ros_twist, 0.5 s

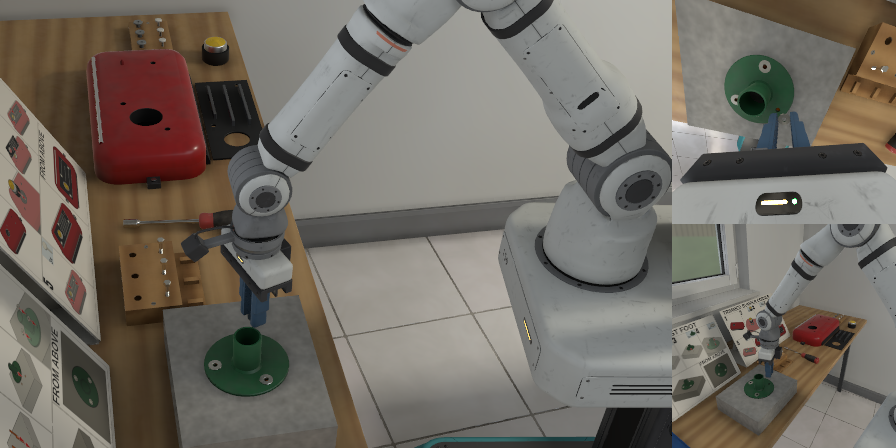R 553 88 120, 1 0 -100, 49 -87 1, 17. Base. Camera 573 1061 1065, -10 -77 -63, -100 6 7

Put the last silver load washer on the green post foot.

twist: {linear: {x: -0.006, y: 0.013, z: -0.043}, angular: {x: 0.00, y: 0.00, z: 0.15}}
gripper: {position: 0.013}
cmd_vel: {linear: {x: 0.000, y: 0.000}, angular: {z: 0.000}}
